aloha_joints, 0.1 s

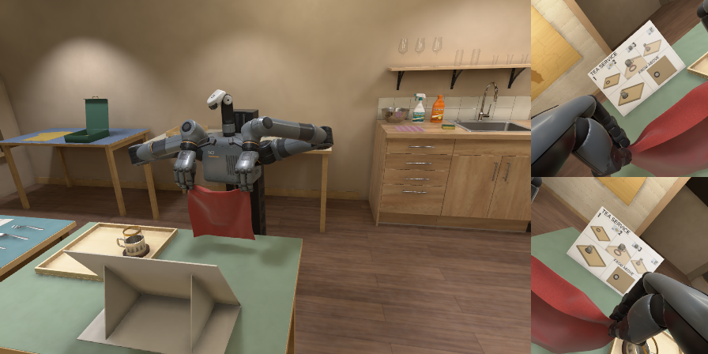R joints 88 39 -54 115 64 -101 78, 519 54 267, 1 0 -100, 99 13 1, 0, tips 16 34 125, 24 48 124, 6 49 126, -13 47 121. L joints 78 104 -51 116 -89 77 -137, 492 267 271, 2 1 -100, -99 -12 -2, 0, tips 17 -29 123, 23 -45 123, 6 -46 124, -13 -48 121. Torso joints 532. Base. Camera 1426 697 704, -88 -32 -36, -33 94 -3
[1.364, 1.816, -0.883, 2.019, -1.551, 1.348, -2.391, 0.00, 0.017, -0.029, 0.123, 0.023, -0.045, 0.123, 0.006, -0.046, 0.124, -0.013, -0.048, 0.121, 1.527, 0.685, -0.938, 2.003, 1.115, -1.769, 1.369, 0.00, 0.016, 0.034, 0.125, 0.024, 0.048, 0.124, 0.006, 0.049, 0.126, -0.013, 0.047, 0.121, 0.532, 0.000, 0.000, 0.000]

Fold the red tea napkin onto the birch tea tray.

[1.511, 1.738, -0.914, 1.893, -1.535, 1.470, -2.445, 0.00, 0.018, -0.034, 0.122, 0.023, -0.043, 0.123, 0.006, -0.046, 0.124, -0.012, -0.047, 0.121, 1.658, 0.700, -0.932, 1.896, 1.225, -1.760, 1.320, 0.00, 0.018, 0.047, 0.121, 0.023, 0.044, 0.123, 0.006, 0.046, 0.124, -0.012, 0.047, 0.121, 0.532, 0.000, 0.000, 0.000]
